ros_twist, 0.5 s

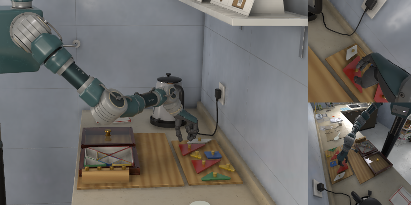R 662 -84 64, -1 1 -100, 100 7 -1, 25, tips 15 27 124, 23 67 126, 6 67 125, -10 40 66, -21 39 60. Base. Camera -150 -1790 744, 35 90 -27, 93 -36 2

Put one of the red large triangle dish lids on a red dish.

twist: {linear: {x: 0.026, y: -0.004, z: -0.016}, angular: {x: 0.00, y: 0.01, z: -0.11}}
gripper: {position: 0.025}
thumb: {thumb_x: 0.000, thumb_y: 0.000, thumb_z: 0.000}
index: {index_x: 0.000, index_y: 0.000, index_z: 0.000}
middle: {middle_x: 0.000, middle_y: 0.000, middle_z: 0.000}
ring: {ring_x: 0.000, ring_y: 0.000, ring_z: 0.000}
little: {little_x: 0.000, little_y: 0.000, little_z: 0.000}
cmd_vel: {linear: {x: 0.000, y: 0.000}, angular: {z: 0.000}}
